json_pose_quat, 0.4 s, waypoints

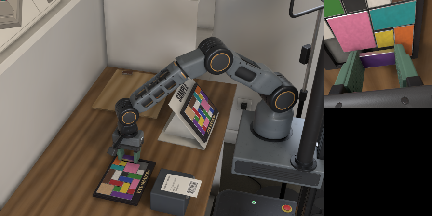R 532 284 33, -1 1 -100, 100 -3 -1, 46. Base. Camera 110 1479 1111, 20 -80 -57, -97 -25 1
{"arm": {"position": [0.532, 0.284, 0.033], "rotation": [0.004, -0.718, -0.696, 0.001], "gripper": 0.046}, "base": [0.000, 0.000, 0.000]}

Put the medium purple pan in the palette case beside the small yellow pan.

{"arm": {"position": [0.534, 0.287, 0.031], "gripper": 0.036}}
